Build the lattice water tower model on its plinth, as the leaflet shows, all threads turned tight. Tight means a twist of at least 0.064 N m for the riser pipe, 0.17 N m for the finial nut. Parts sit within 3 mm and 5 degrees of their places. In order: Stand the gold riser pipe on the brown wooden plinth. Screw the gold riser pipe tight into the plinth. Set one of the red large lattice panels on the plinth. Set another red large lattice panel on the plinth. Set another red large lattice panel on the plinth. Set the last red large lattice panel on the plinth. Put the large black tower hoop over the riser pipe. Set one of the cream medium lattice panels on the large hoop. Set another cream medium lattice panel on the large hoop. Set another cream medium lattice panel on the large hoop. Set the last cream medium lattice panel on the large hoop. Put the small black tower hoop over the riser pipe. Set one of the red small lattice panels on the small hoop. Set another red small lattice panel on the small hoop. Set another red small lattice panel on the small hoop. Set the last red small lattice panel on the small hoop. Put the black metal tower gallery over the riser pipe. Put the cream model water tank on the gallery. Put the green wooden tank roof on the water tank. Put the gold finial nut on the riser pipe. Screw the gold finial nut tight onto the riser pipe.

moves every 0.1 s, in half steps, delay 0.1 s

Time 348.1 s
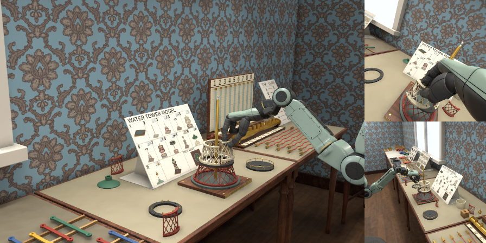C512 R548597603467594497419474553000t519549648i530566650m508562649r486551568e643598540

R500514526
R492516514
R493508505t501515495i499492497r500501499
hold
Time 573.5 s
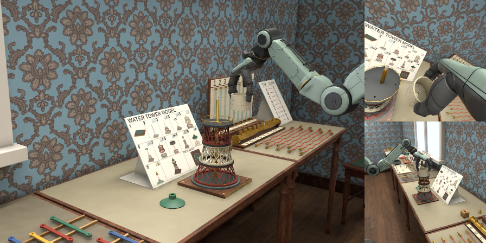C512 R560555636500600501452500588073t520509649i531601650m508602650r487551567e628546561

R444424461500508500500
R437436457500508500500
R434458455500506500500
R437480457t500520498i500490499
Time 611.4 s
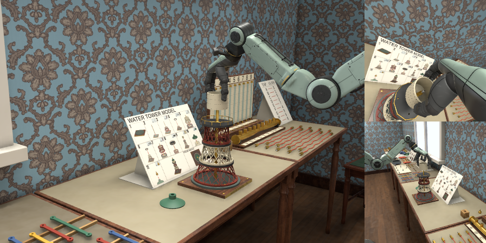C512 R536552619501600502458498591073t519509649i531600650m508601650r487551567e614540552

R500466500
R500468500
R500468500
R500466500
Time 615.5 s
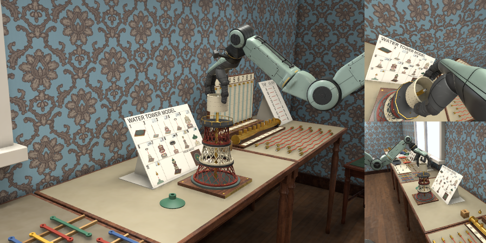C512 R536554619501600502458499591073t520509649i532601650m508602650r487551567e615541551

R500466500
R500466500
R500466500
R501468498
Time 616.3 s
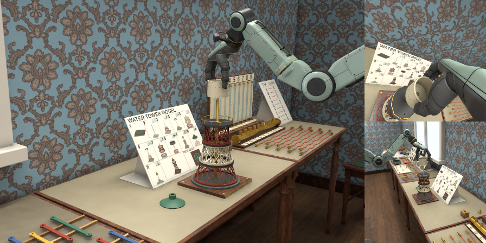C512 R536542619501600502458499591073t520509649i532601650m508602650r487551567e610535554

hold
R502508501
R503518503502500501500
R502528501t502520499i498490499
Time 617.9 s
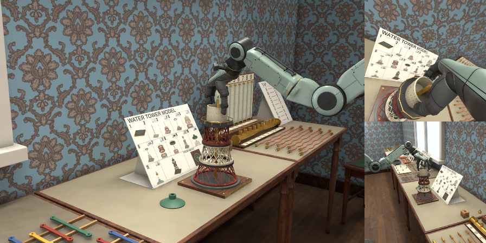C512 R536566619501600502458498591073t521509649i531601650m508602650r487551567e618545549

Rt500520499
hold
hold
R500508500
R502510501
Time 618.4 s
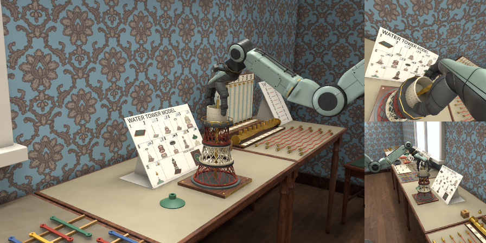C512 R536567619501600502458498591073t520509649i531601650m508601650r487551567e618546549

hold
hold
R500496500
R501482498
R500470500
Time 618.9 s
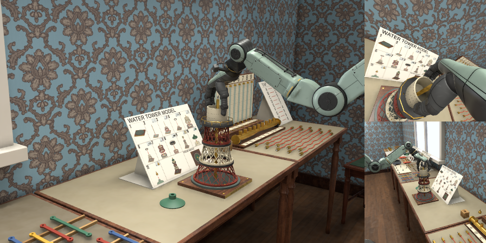C512 R536567619501600502458498591073t520509649i531601650m508601650r487551567e618546549

R500464500
R503464500
R500466500
R500468500
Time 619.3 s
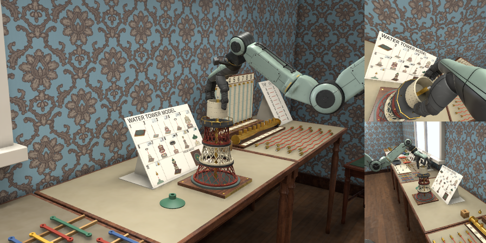C512 R536560619501600503458498591073t520509649i531601650m508601650r487551567e616544550

R500466500
R500466500t499520499
R501466498
R500468500
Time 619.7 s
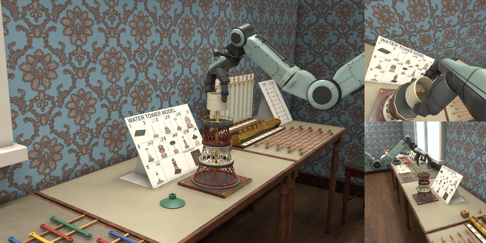C512 R536554619501600503458498591073t520509649i531601650m508601650r487551567e614541552

R500466500
R500466500
R500468500
R500468500
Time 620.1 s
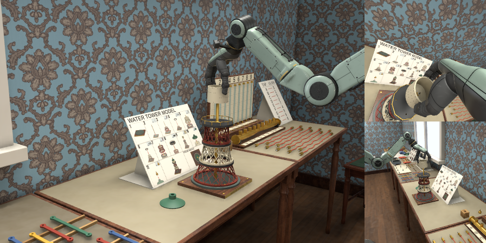C512 R536546619501600503458498591073t519509649i531601650m508601650r487551567e612538553

R500470500
R501482498
hold
hold
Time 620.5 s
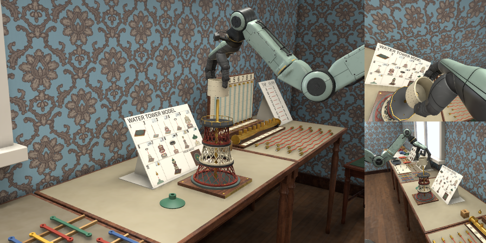C512 R536541619501600503458498591073t519509649i531601650m508601650r487551567e610535554

R500506500501500498500
R498516499501500496500t501520499
R498526499
R498534499
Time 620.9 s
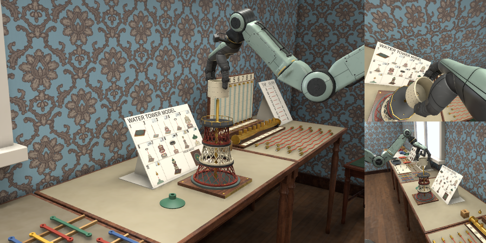C512 R536543619503600503458499591073t519509649i531601650m508601650r487551567e610535554

R500538500
R500538500
R501536498
R501538498
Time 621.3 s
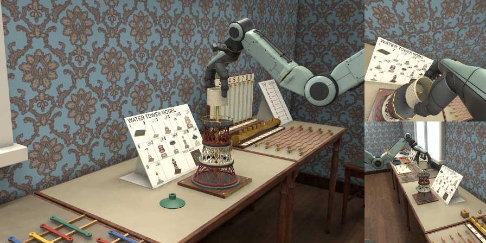C512 R536551619503600503458499591073t519509649i531601650m508601650r487551567e612539552

R500538500
R500536500
R501538498
R500536500t502520499
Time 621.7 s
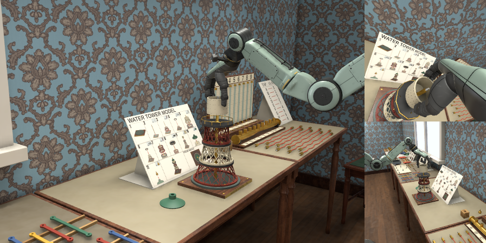C512 R536558619503600503458499591073t519509649i531601650m508601650r487551567e615542550

R500532500
R501528498
R501516498
R500504500
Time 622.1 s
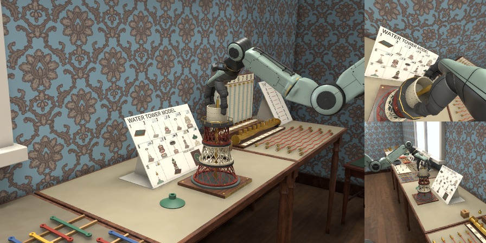C512 R536567619503600503458499591073t520509649i531601650m508601650r487551567e617545549

hold
hold
R500500500
hold
hold
hold
R500498500
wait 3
R500500500t501514499i499494499m500494499
Rt500504500i500498500m500498500
Rt500499500i500501500m500501500
hold
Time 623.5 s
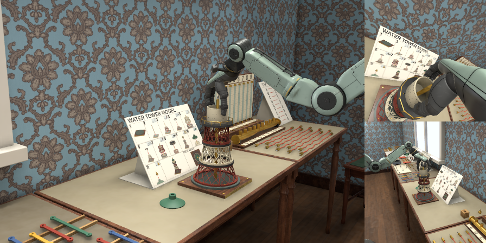C512 R536567619503600503458499591073t520509649i531601650m507602650r487551567e617545549

Rt500499500i500501500m500501500
Ri500501500m500501500
Rt500497500i500503500m500503500
Rt500493500i500508500m500507500r500499504
Rt500490500i500511500m500510500r500499506
Rt500490500i500512500m501511500r500499506
Rm501508500r500499507
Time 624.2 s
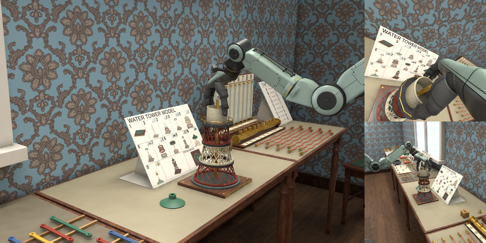C512 R536567619503600503458499591095t520498649i531612650m508612650r487550572e617545549

Rt500498500r500499506
Rr500499505
hold
hold
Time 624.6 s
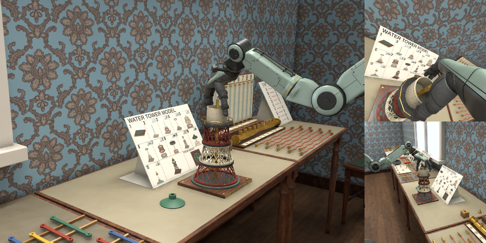C512 R536567619503600503458499591104t520494649i531618650m508618650r487549579e617545549

R500490500t500501500i500497500m500498500
R500478500t500505500i500494500m500495500
R500468500t500508500i500491500m500492500
R501464498t500510500i500490500m500490500
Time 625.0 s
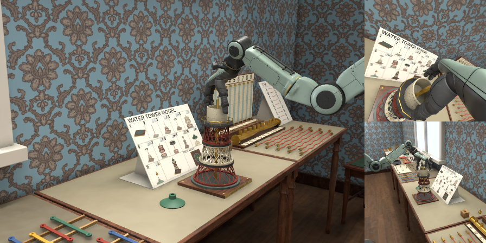C512 R536564619503600503458498591097t520498649i531613650m508614650r487549579e617544549

R497468497t500510500i500490500m500489500
R489476494500498500500t500510500i500490500m500489500
R473484483501494498500t500510500i500490500m500489500
R457490473501488498500t500509500i500489500m500489500
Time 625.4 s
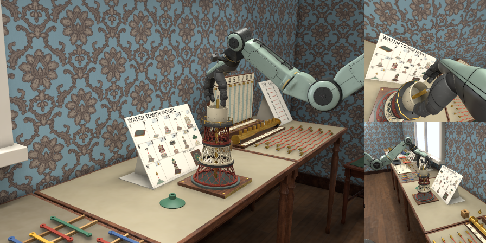C512 R534558618503600503456498590071t520510649i531600650m508601650r487549579e614542550

R446504462500482497500t500509500i500489500m500489500
R441520452498478499500t500509500i500495500m500495500
R445542448499472502500t500508500i500495500m500495500
R455562448499468502500t500502499m500497499
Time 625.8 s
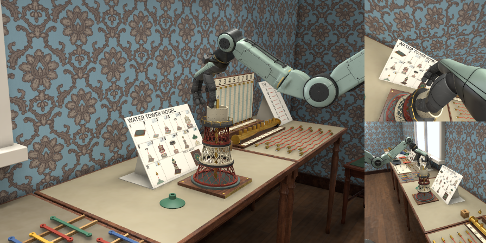C512 R522560609504600503444499583049t520521649i531589650m508590650r487549579e609538548

R465574448497468503500i500499500m500498500
R469578449496470505500t500501500i500499500m500499500
R471580446496474505500t500504500i499498500m500498500
R470576445497478503500t500510499i499495499m500496499r500500497
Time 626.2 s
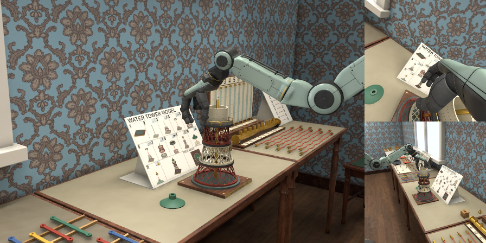C512 R514576597502600502426500567044t520523649i531587650m508587650r487549579e611543543

R470570448497480503500t500501500i500501500m500501500r500500501
R470558451497484503500i500502500m500502500r500500501
R476544460
R481530472
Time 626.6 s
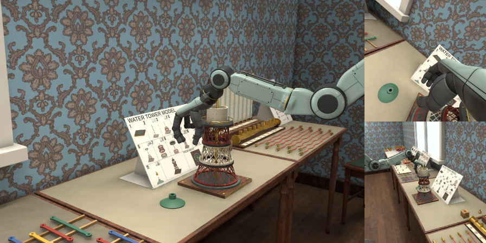C512 R508589587501600501418500557040t520527648i531586650m508586650r487549579e612545539

R490514484
hold
hold
hold
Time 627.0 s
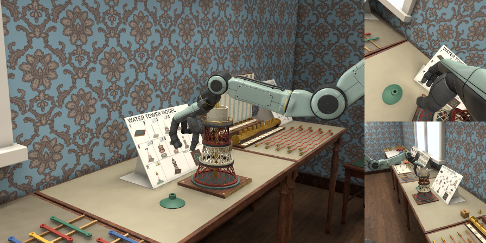C512 R505593583501600501418500557042t520526649i530587650m508587650r487549580e611545537

hold
R500502500
R500510500e502510501
R500522500e502524501
R500536500e502538501
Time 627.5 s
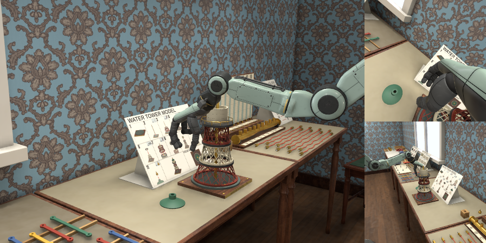C512 R505594583500600501418500557042t520526649i530587650m508587650r487549580e611546537

R500548500e502544501
R500554500e503544500
R500548500e502542501
R500542500e502542501
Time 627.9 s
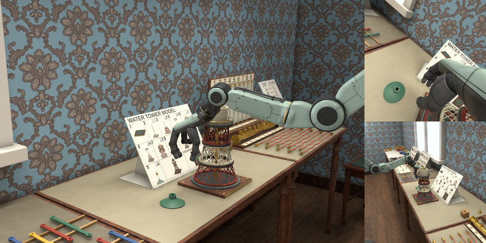C512 R505604583500600501418500557042t520526649i530587650m508587650r487549580e612555537

R500540500e502542501
R500540500e502542501
R500540500e502542501
R500530500e500542500
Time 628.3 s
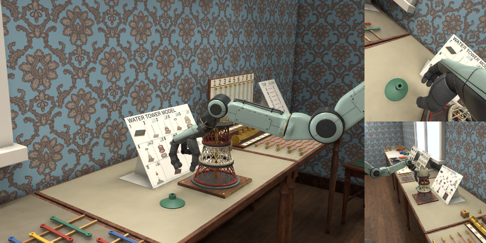C512 R505614583500600501418500557042t520526649i530587650m508587650r487549580e611565537

R500514500e500526500
hold
R500498500
hold
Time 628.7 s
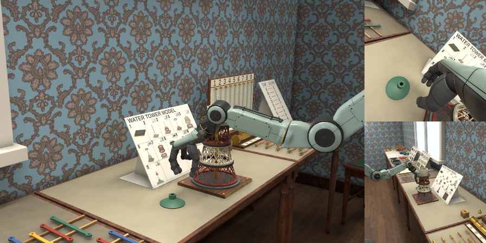C512 R505618583500600501418500557042t520526649i530587650m508587650r487549580e611570537

hold
R493510492500496500500
R484518482500492500500
R476526473500488500500
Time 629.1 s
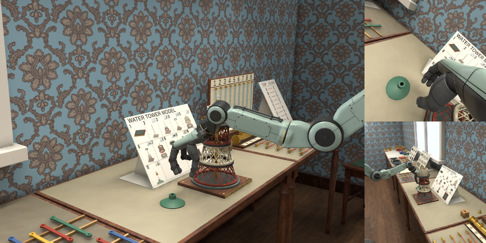C512 R504619582500600501417500556042t520526649i530587650m508587650r487549580e611570537

R469530468499484502500
R469534465499482502500
R472532467499484502500
R477524474499488502500
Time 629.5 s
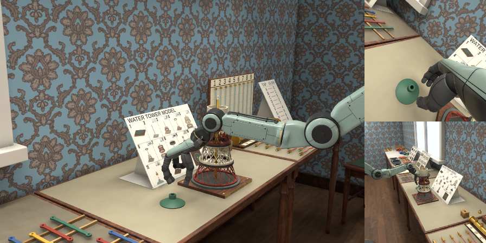C512 R498625576501600500411500546042t520526649i530587650m508587650r487549580e608567536

R485516480499492502500
R493508489
hold
hold
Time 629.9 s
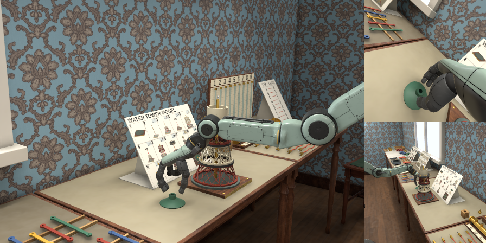C512 R494629571500600500408500540042t520526649i530587650m508587650r487549580e605564535

hold
hold
R498512499
R497524500
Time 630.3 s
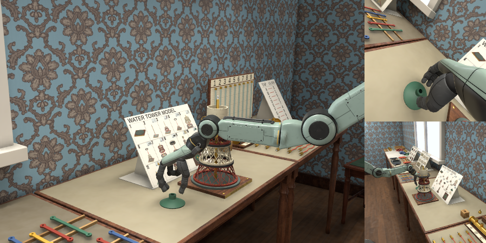C512 R495629571500600500408500540042t520526649i530587650m508587650r487549580e605565535

R497526500
R497522500503502500500
R498514499
R500502497500500500500
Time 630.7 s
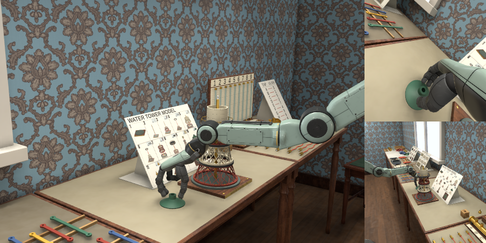C512 R494635571500600500409500540042t520526649i530587650m508587650r487549580e604563535

hold
R502500501
hold
hold
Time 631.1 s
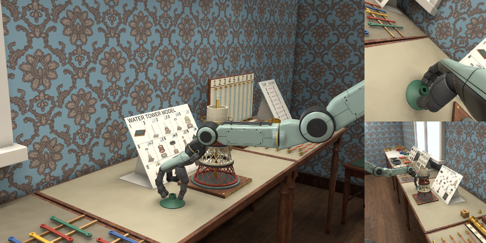C512 R494635571500600500409500540042t520526649i530587650m508587650r487549580e603563535

Rt500504500i500497500m500497500
Rt500505500i500496500m500496500
Ri500496500m500496500
Rt500504500i500496500m500496500
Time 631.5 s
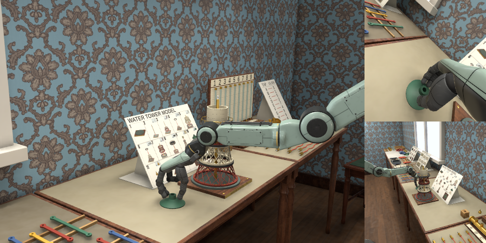C512 R494635571500600500409500540035t520529649i530584650m508584650r487549580e603563535

Rt500504500i500496500m500496500
Ri500496500m500496500
Rt499504500i500496500m500496500
Rt499504500i500496500m500496500
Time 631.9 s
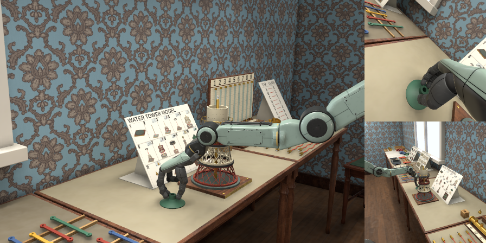C512 R494635571500600500409500540026t520534649i530579650m508579650r487549580e603563535

Rt500504500i500496500m500496500
Rt500504500i500496500m500496500
Rt500499500i501500500m500496500
Ri500501500m500499500
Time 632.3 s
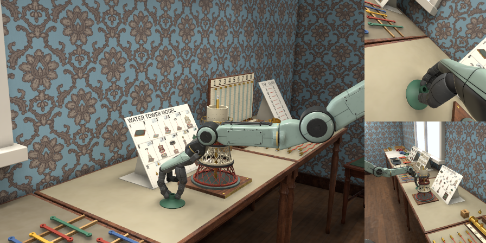C512 R494635571500600500409500540019t519537649i531575650m508575650r487549580e603563535

Rt501506498i500497499m500498499r500500499
Rt501513497i499494499m500497499r500500496
Rt501508498i499496499m500498499
Rt500508498i499496499m500497498r500500496
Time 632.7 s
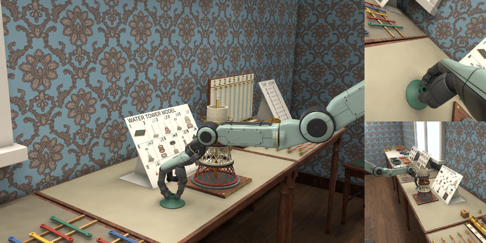C512 R494635571500600500409500540017t520538648i531575650m508574650r487549577e603563535

R500492500t500509498i499495498m500496498r500500497
R500476500t501510497i499494498r500500497
R499466502r500500497
R500466500t501511497m499496498r500501497
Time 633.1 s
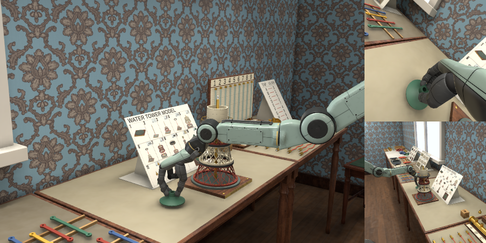C512 R494632571500600500409500540017t519538648i531575650m508574649r487549573e604563535

R500476500r500501497
R500490500m500495498r500501497
Ri499494498r500501497
Rt501511497
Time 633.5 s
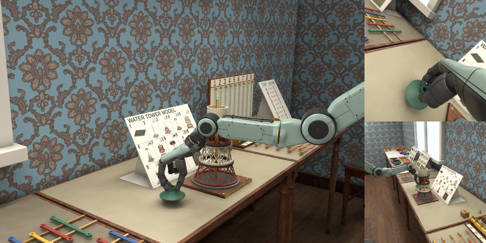C512 R494628571500600500409500540016t519538648i531575650m508573649r487550569e604564535

Ri499493498r500502499
R505490504t501512497
R511474509
R519454518
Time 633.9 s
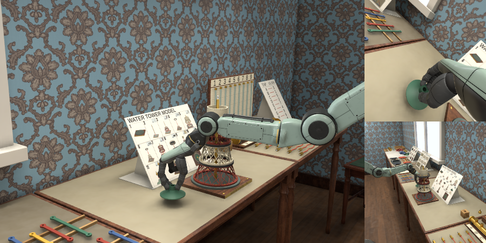C512 R495626572500600500409500540016t519538648i531574650m508573649r487552568e605564535

R527432524t501513496m499494498
R531416528i499492498
R535408530
R537402530
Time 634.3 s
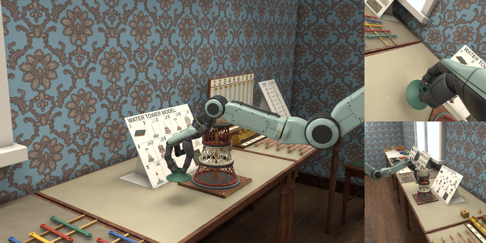C512 R501610577499600501409499541015t519539648i531574650m508573649r487552568e609568537

R537400527500502500500
R536398529
R534400528
R533398529498502499500
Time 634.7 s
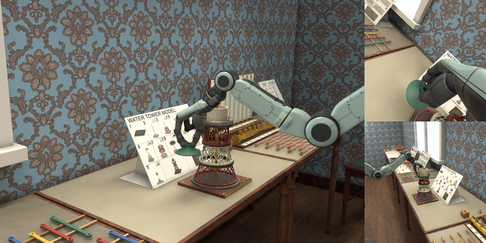C512 R508591583498600501409498541015t520539648i531574650m507573649r487552568e610568541

R535398530
R538400533498502499500
R536400534
R538402539500502500500
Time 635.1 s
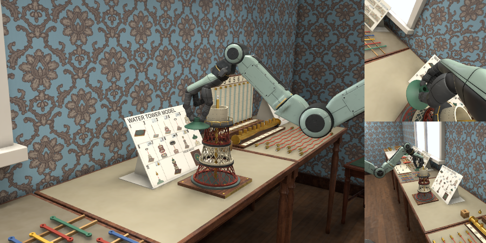C512 R517566590498600500410498543015t520539648i531574650m507573649r487552568e608562547

R542406544
R544414554500502500500
R545422562
R547440569
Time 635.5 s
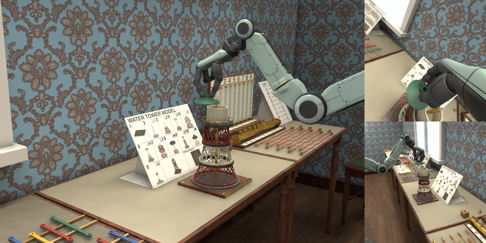C512 R525549599497600501410497544015t520539648i531574650m507573649r487552568e606553557

R547464576
R539486570
R529504554
R518516532
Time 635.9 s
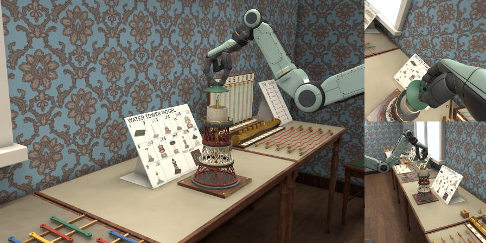C512 R536540616497600500410497544015t520539648i531574650m507573649r487552568e610547568

R507524513500502500500
R500520500
R498510499
hold
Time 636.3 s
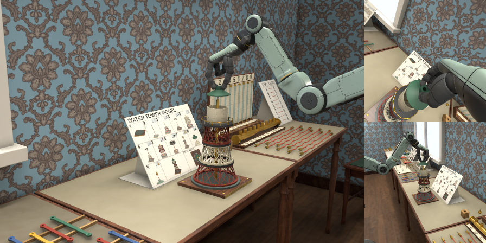C512 R537544619497600500411498545015t520539648i531574650m507573649r487552568e613549569

hold
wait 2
R500498497502500504500
R501500496503500505500
R501514498
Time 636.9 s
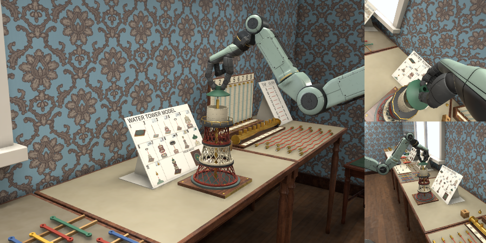C512 R537544619496600501411496545015t520539648i531574650m507573649r487552568e613550569

R500528500
R500538500
R500538500t500512497i498492497
R501536498
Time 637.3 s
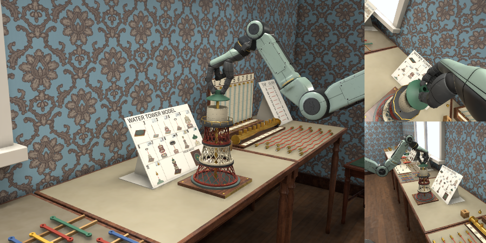C512 R537550619495600502411495545015t520539648i531574650m507573649r487552568e615554567

R500528500
R500516500
R500506500
hold
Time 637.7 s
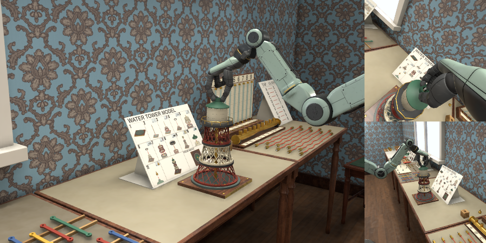C512 R537556619495600502411495545015t519539648i531573649m507573649r487552568e617557565

hold
Rt500506498i499496499m500497499
Rt500499500i500499500m500499500
Ri500501500m500501500
hold
